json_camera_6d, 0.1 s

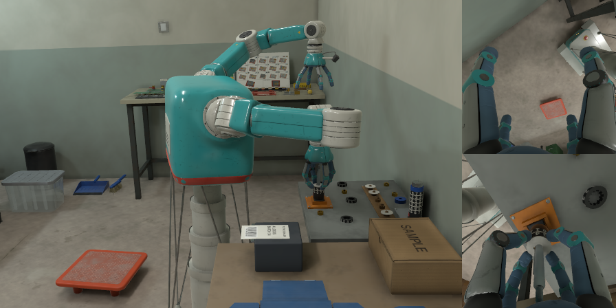R 272 92 1522, 3 96 27, 29 25 -92, 32, tips 0 -22 123, 23 0 123, 0 23 123, -23 0 123. L 334 -276 1961, 4 96 27, 19 26 -95, 126, tips 0 73 123, 73 0 123, 0 -73 123, -73 0 123. Base. Camera 583, -4 -96 -28
{"right": {"position": [0.272, 0.092, 1.522], "rotation": [0.956, -0.108, 0.274, 0.293, 0.252, -0.922], "gripper": 0.032, "thumb": [0.000, -0.022, 0.123], "index": [0.023, 0.000, 0.123], "middle": [0.000, 0.023, 0.123], "ring": [-0.023, 0.000, 0.123]}, "left": {"position": [0.334, -0.276, 1.961], "rotation": [0.980, -0.087, 0.177, 0.194, 0.262, -0.945], "gripper": 0.126, "thumb": [0.000, 0.073, 0.123], "index": [0.073, 0.000, 0.123], "middle": [0.000, -0.073, 0.123], "ring": [-0.073, 0.000, 0.123]}, "base": [0.000, 0.000, 0.000]}

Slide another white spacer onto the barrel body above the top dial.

{"right": {"position": [0.272, 0.079, 1.519], "rotation": [0.956, -0.109, 0.274, 0.293, 0.252, -0.922], "gripper": 0.039, "thumb": [0.000, -0.026, 0.123], "index": [0.027, 0.000, 0.123], "middle": [0.000, 0.027, 0.123], "ring": [-0.027, 0.000, 0.123]}, "left": {"position": [0.334, -0.276, 1.962], "rotation": [0.980, -0.087, 0.177, 0.194, 0.262, -0.945], "gripper": 0.126, "thumb": [0.000, 0.073, 0.123], "index": [0.073, 0.000, 0.123], "middle": [0.000, -0.073, 0.123], "ring": [-0.073, 0.000, 0.123]}, "base": [0.000, 0.000, 0.000]}
